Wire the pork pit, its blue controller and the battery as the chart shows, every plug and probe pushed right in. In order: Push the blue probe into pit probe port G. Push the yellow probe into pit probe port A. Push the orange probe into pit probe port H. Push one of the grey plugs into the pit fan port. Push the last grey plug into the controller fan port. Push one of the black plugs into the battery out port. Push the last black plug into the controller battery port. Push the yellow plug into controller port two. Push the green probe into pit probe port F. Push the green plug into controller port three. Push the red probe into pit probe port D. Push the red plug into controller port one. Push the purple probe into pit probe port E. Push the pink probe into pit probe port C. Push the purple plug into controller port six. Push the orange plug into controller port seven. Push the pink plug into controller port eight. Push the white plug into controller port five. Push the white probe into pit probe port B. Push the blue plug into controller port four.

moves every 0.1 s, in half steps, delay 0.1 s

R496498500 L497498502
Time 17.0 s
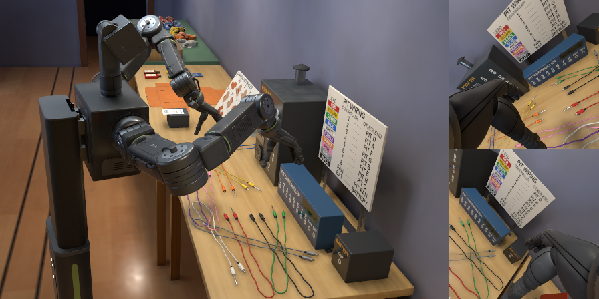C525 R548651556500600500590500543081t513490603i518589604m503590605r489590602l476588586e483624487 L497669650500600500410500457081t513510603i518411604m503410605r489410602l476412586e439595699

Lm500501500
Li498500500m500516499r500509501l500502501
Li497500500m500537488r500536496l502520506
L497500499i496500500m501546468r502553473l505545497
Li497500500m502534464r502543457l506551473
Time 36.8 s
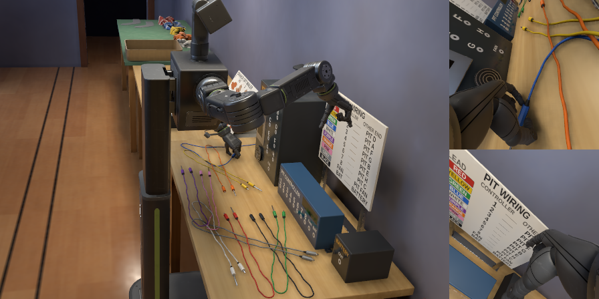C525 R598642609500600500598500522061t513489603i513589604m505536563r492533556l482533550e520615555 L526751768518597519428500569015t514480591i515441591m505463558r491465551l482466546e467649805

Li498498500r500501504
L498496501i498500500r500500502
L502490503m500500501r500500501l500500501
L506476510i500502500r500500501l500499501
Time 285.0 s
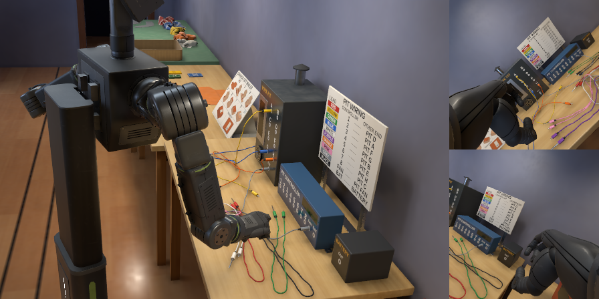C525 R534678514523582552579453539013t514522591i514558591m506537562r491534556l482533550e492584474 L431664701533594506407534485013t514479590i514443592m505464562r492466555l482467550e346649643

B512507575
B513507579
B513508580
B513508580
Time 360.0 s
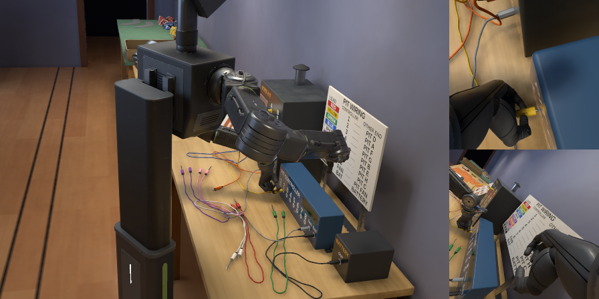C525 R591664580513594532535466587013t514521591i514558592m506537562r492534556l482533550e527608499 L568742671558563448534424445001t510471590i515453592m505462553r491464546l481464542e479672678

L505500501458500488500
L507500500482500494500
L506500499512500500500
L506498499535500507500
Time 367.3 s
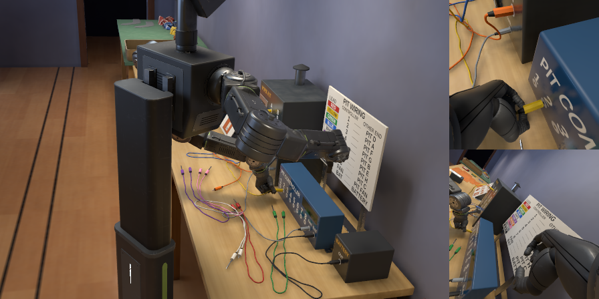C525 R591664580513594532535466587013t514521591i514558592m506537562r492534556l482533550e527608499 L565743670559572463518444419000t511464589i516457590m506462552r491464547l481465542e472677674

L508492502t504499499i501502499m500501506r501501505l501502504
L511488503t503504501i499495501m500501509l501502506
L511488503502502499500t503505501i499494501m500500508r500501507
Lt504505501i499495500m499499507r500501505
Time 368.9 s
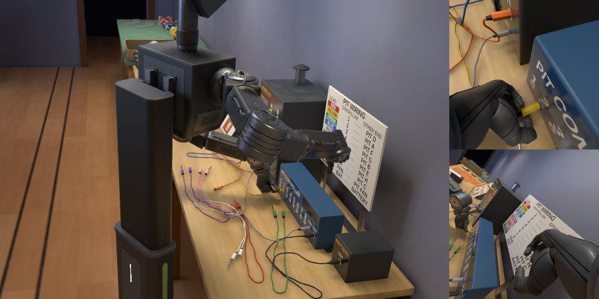C525 R591665580512594532535466587013t514521591i514558592m506537562r492534556l482533550e527608499 L565741670559572463518444419014t514479591i515443592m505463565r492466555l482467550e471677674

L466494497m500501498
L467494496m500501498
L473496498
hold
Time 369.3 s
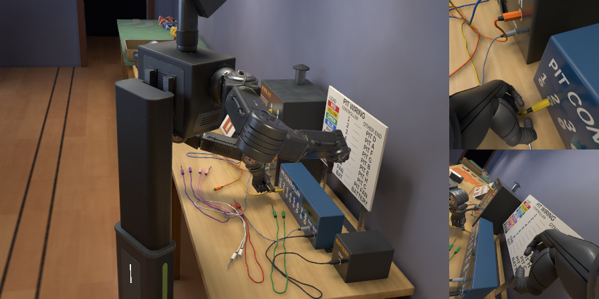C525 R591664580512594532535466587013t514521591i514558592m506537562r492534556l482533550e527608499 L560741669559572463518444419013t514479591i515442592m505463563r492466555l482467550e466678675

hold
hold
hold
L503498501
L508498502
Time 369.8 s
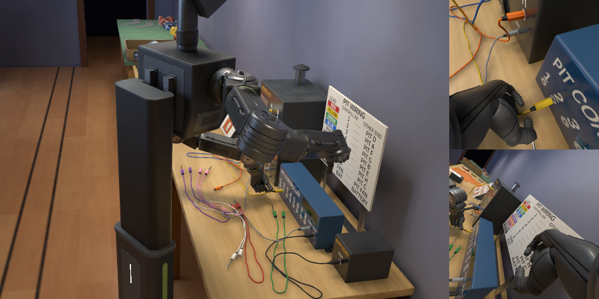C525 R591664580512594532535466587013t514521591i514558592m506537562r492534556l482533550e527608499 L560741669559572463518444419013t514479591i515442592m505464563r492466555l482467550e465678675

L515498502
L521498504
L523498503
L517498501
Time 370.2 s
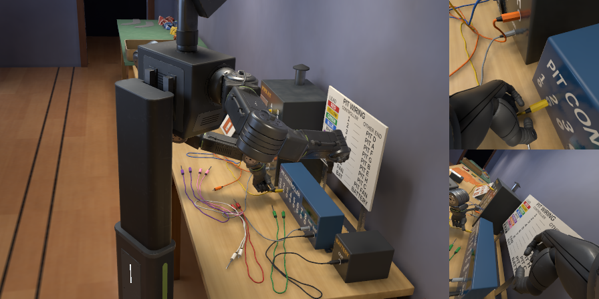C525 R591664580513594532535466587013t514521591i514558592m506537562r492534556l482533550e527608499 L563740670559572463518444419013t514479591i515442592m505464563r492466555l482467550e469678674

L510498501
hold
L500498500
Lt500497500i500503500
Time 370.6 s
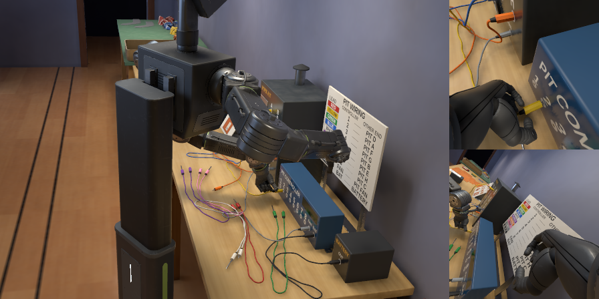C525 R591664580513594532535466587013t514521591i514558592m506537562r492534556l482533550e527608499 L565740670559572463518444419013t514479591i515442592m505464563r492466555l482467550e470677674

Lt500495500i500505500
Li500505500
Li500505500
Lt500498500i501505500
Li500501500
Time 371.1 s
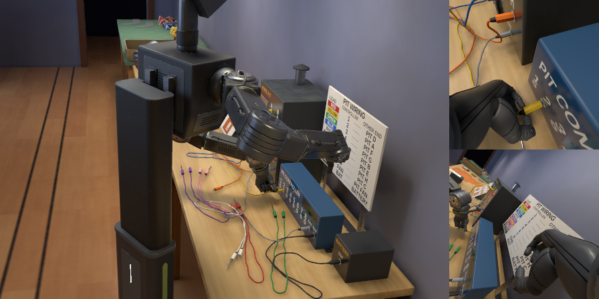C525 R591664580512594532535466587013t514521591i514558592m506537562r492534556l482533550e527608499 L565740670559572463518444419006t514474591i515448592m505464562r492466555l482467550e470677674

Lt500498500
Lt500497499
Lt500496500
hold
Lt500501500i500501499
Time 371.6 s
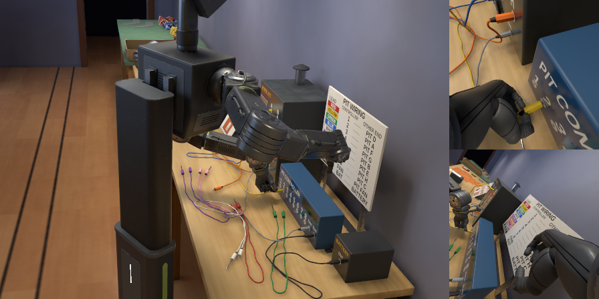C525 R591664580512594532535466587013t514521591i514558592m506537562r492534556l482533550e527608499 L565740670559572463518444419002t514470591i515448592m505464562r492466555l482467550e470677674

Lt501498498i501506498m500500499
Lt501493495i502509495m500500497r500500498l500500498
Lt501490494i502511494l501500498
Lm500500497r500500497
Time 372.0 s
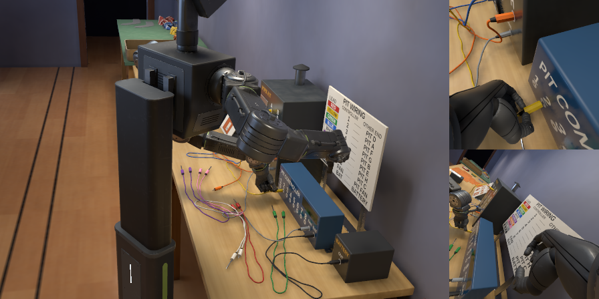C525 R591664580512594532535466587013t514521591i514558592m506537562r492534556l482533550e527608499 L565740670559572463518444419001t515470590i515450591m505464560r492466554l482467548e470677674

Lt501491496i502509496m500500497l501500498
Lt501495498i501505498r500500498
Lt501496498i501504498m500500497r500500498l500500498
Lr500500498l500500498
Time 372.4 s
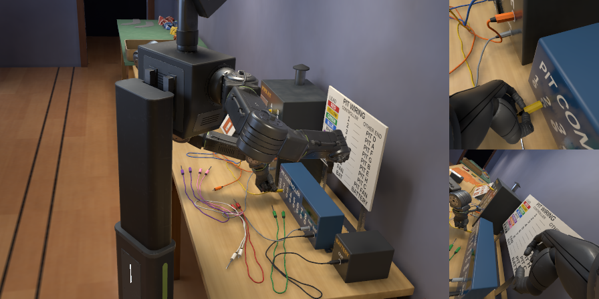C525 R591664580513594532535466587013t514521591i514558592m506537562r492534556l482533550e527608499 L565740670559572463518444419001t515470590i515450592m505464557r492466552l483467546e470677674

Lm500500497r500500498
Lr500500498l500499498
hold
Lm500499499r500499499
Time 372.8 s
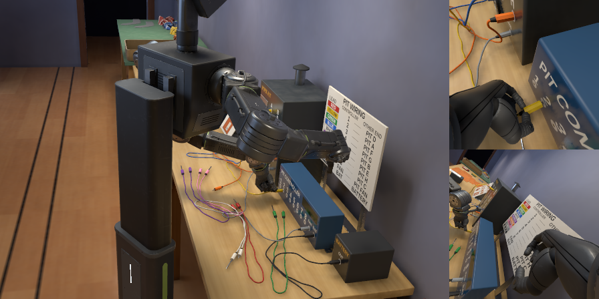C525 R591664580513594532535466587013t514521591i514558592m506537562r492534556l482533550e527608499 L565740670559572463518444419001t515470590i515450591m505463553r492466548l482466543e470677674

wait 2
L501500502492500498500t501494497i501506497r499499499l500499499
L505504504478500495500t501493497i501507497
L508506505464498491500
L509504506456500489500t502491496i502509496r500499499
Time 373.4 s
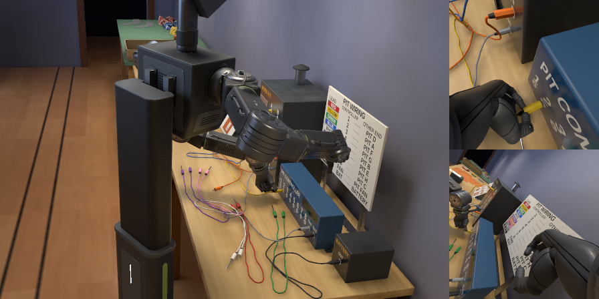C525 R591664580513594532535466587013t514521591i514558592m506537562r492534556l482533550e527608499 L565741670560567457517436425001t514470590i515450591m505463553r491465548l482465543e470677675

L509502504470500493500t503490495i502510495
L509500504497500499500t503488494i502512494
L510498501524500504500t504487493i502513493
L510498501540500508500t504485492i502515492
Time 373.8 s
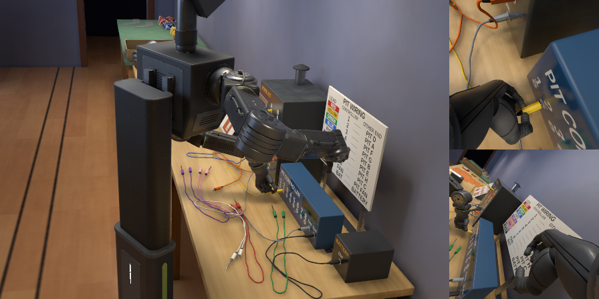C525 R591664580513594532535466587013t514521591i514558592m506537562r492534556l482533550e527608499 L566741670562563452516431430001t513470590i515450591m505463553r492464547l482465542e470677675

L512498500546500510500t504484491i503515491
L513498502548500510500
L513498502548500510500
L513498502548500510500
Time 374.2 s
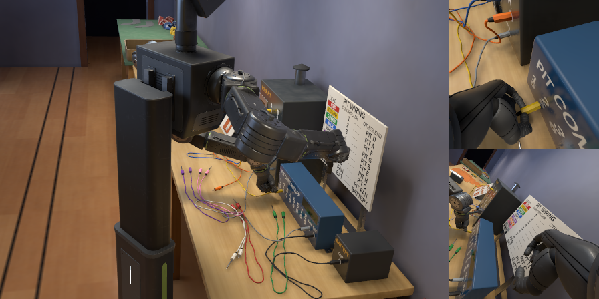C525 R591664580513594532535466587013t514521591i514558592m506537562r492534556l482533550e527608499 L566741670557576470519452414001t512469589i515450592m505463553r492464547l482465542e474677671

L512498500540500508500
L511498503526500505500
hold
Lt506485492
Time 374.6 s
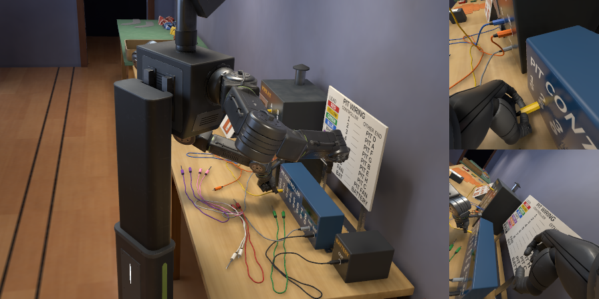C525 R591664580513594532535466587013t514521591i514558592m506537562r492534556l482533550e527608499 L566742671554583484521469407001t512469589i515450592m505463553r492464547l482465542e477676668

hold
hold
L510498501492502498500
L508498502478502495500
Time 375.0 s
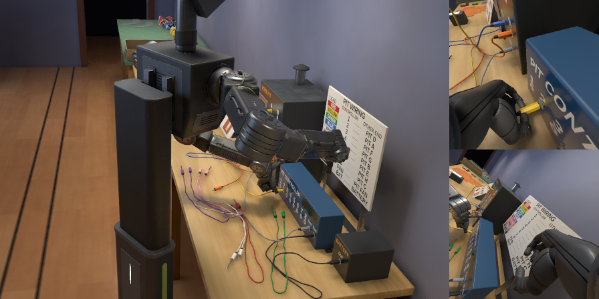C525 R591664580513594532535466587013t514521591i514558592m506537562r492534556l482533550e527608499 L566742671554583484521468408001t512469589i515450592m505463553r492464547l482465542e477676668

L508498502464502491500
L507498503456500489500
L508498502453500489500
L507498503452500490500
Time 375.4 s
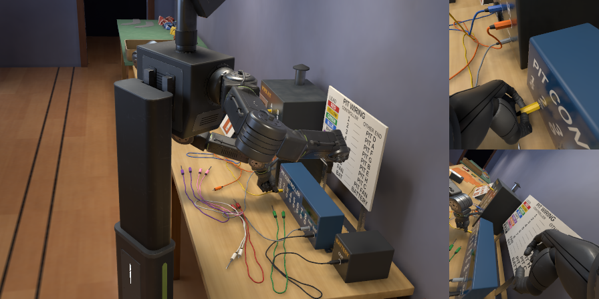C525 R591664580513594532535466587013t514521591i514558592m506537562r492534556l482533550e527608499 L566741670558575467519448417001t512469589i515450592m505463553r492464547l482465542e473677671

L507500503451502488500
L508502505451502488500
L507502503469502491500t507485492
L507502503496500498500
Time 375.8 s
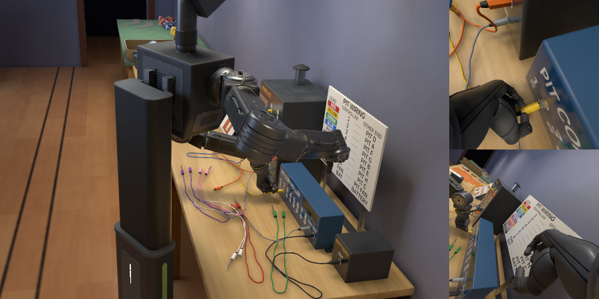C525 R591664580513594532535466587013t514521591i514558592m506537562r492534556l482533550e527608499 L566741670562560450515428433001t513470589i516450591m505463553r492464547l482465542e470677674

L505500501524500504500
L507500500540500508500
L507498500547500511500
L507498500548500510500
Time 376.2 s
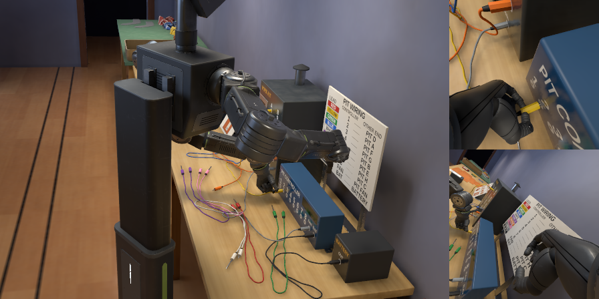C525 R591664580513594532535466587013t514521591i514558592m506537562r492534556l482533550e527608499 L566741670560570460518441422001t514470589i516450591m505463553r492464547l482465542e472677671

L507498500540500508500
L507498500526500505500
hold
hold
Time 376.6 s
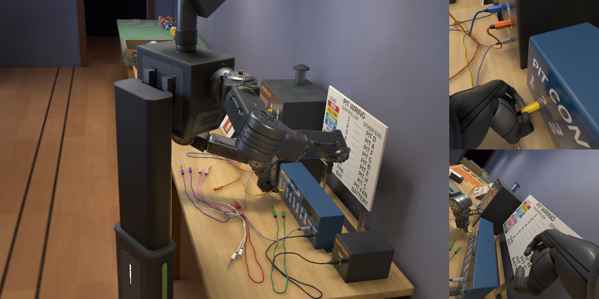C525 R591664580513594532535466587013t514521591i514558592m506537562r492534556l482533550e527608499 L566741670557578474520456412001t515470589i515450591m505463553r492464547l482465542e474677669

hold
hold
L501500502t502492496i501508496
L502498503t500501500i500501500
Li500499500
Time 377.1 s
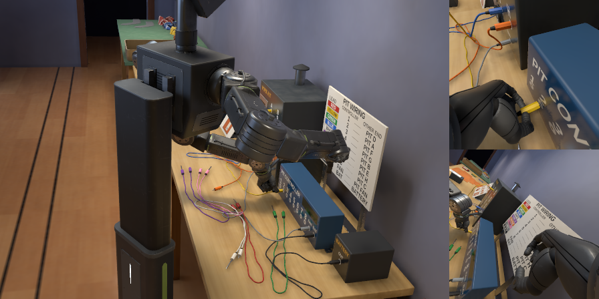C525 R591664580513594532535466587013t514521591i514558592m506537562r492534556l482533550e527608499 L566741670557578474520457412001t515470590i515450591m505463553r492464547l482465542e474677668

Lt500502500i500498500
L497500499t500502500i500498500
L492500498t500503501i500498500
L485500498t500502500i500498500
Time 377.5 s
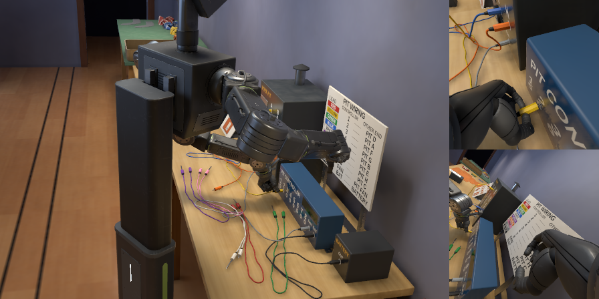C525 R592665580512594532535466587013t514521591i514558592m506537562r492534556l482533550e527608499 L567741670557578474520457412005t514473590i515448591m505463553r492464547l482465542e474677669

L483500499m500500501r500501501l500501501
Lt500501500m500501505r500502503
Lm500501506r500501505l500501503
Lm500501506r500501504l500501503
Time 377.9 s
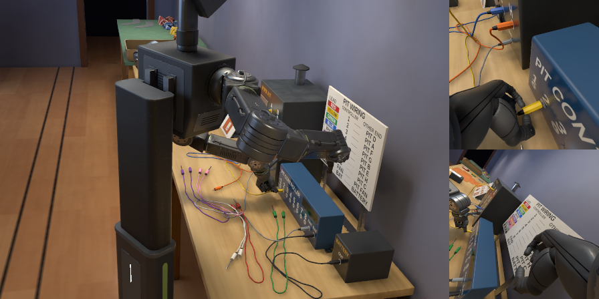C525 R591664580513594532535466587013t514521591i514558592m506537562r492534556l482533550e527608499 L565742670557578474520457412007t514475590i515446591m505463556r492466549l482466543e472678669

Lt500498500i500503500m500500505r500500506l501501506
Lt500496500i500505500
hold
Li500505500l500500501
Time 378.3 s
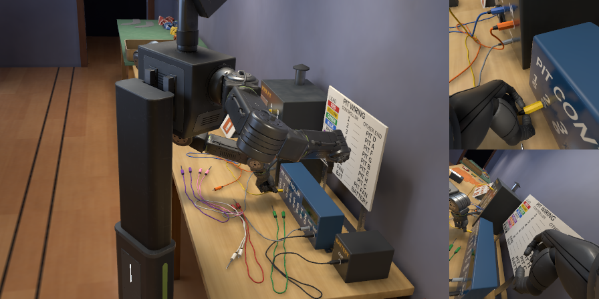C525 R591664580512594532535466587013t514521591i514558592m506537562r492534556l482533550e527608499 L565742670557578474520457412004t514473590i515449592m505464562r492466555l482467549e472678669

Lt501499499i501503498
L497500499t501492496i502509495m500500498r500500498l500500498
Lt502486492i503514491m500500497
Lt502484492i503515491r500500497
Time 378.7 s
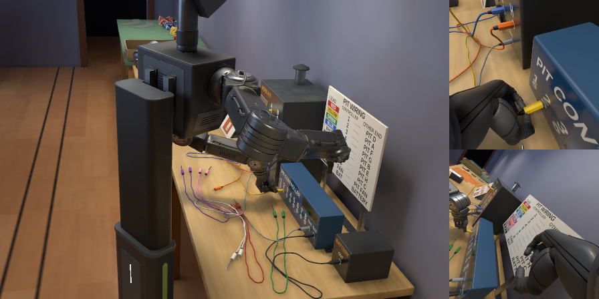C525 R591664580512594532535466587013t514521591i514558592m506537562r492534556l482533550e527608499 L565742670557578474520457412001t514472590i516452591m505464561r492466555l482467549e472678669

Lm500500497l501500498
L498498501t503489495i502510495m500500497r500500498
Lt503488494i502511494r500500498l501500498
Lt503486492i503513493m500500497r500500498l500500498
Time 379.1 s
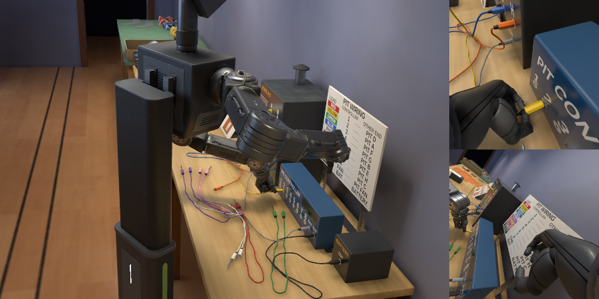C525 R591664580513594532535466587013t514521591i514558592m506537562r492534556l482533550e527608499 L564742670557578474520457412000t513470590i516454590m505464557r492466552l483467547e472678669

Lt503484491i503514492r500500498
Li503514491m500500498r500500498l500500498
Lm500499498r500500498l500499498
Lt503484490i503514491r500499498
hold
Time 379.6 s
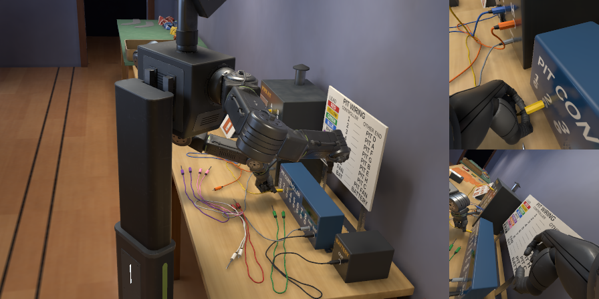C525 R591664580513594532535466587013t514521591i514558592m506537562r492534556l482533550e527608499 L564742670557578474520457412000t513470590i516454591m505463554r492466549l482466544e472678669

hold
L503498501492500498500
L508498502477500493500i503514491r499499499l500499500
L511496503463500490500
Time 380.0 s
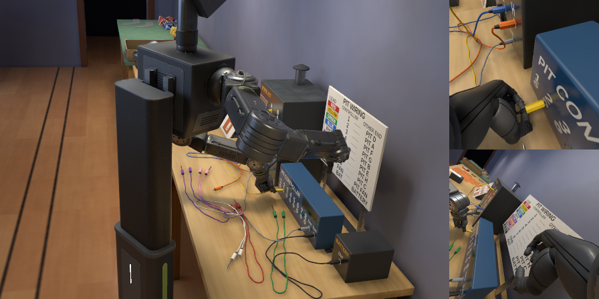C525 R591664580513594532535466587013t514521591i514558592m506537562r492534556l482533550e527608499 L564742670557578473520455413000t514468589i516455590m505463553r492465548l482466543e471678669

L511496503455502488500
L512496504452502487500
L514496503452502487500
hold
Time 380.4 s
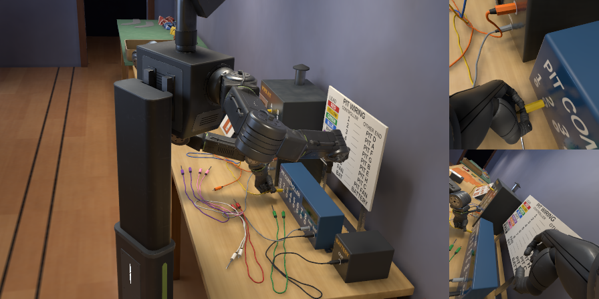C525 R591664580513594532535466587013t514521591i514558592m506537562r492534556l482533550e527608499 L564742669561565455517434427000t513468589i516455590m505463553r491464547l482465543e469678672

L514496503497500499500
L513496506523500507500
L513496506540498511500
L515494505544498511500
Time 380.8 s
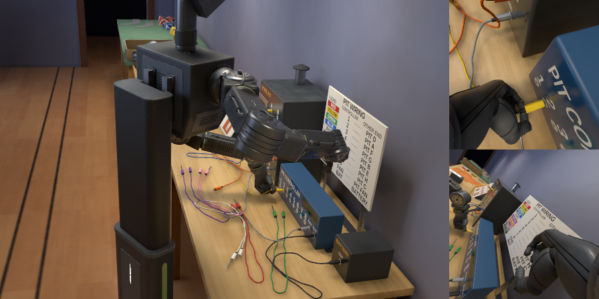C525 R591664580513594532535466587013t514521591i514558592m506537562r492534556l482533550e527608499 L565742670561565454517433428000t513467588i516456589m505463553r491464547l482465543e470678671

L515494505547500511500
L515494505540500508500t504487493i502512494r500499499
hold
L513492506
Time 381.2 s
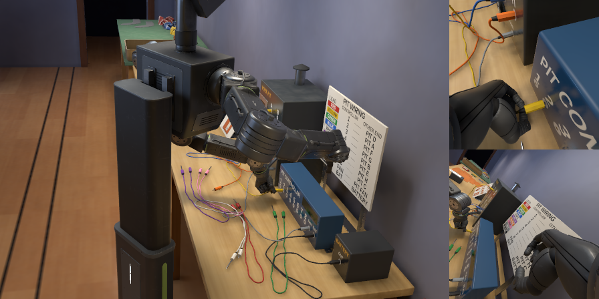C525 R591664580513594532535466587013t514521591i514558592m506537562r492534556l482533550e527608499 L565743670557577472522453414000t512465588i516457589m505463553r491464547l482465543e473678667

Lt505487492i503514491
hold
hold
L500500500500500500500t506487492i503514491
L504496502t506491495i502510494m500500502r500500501l500500501
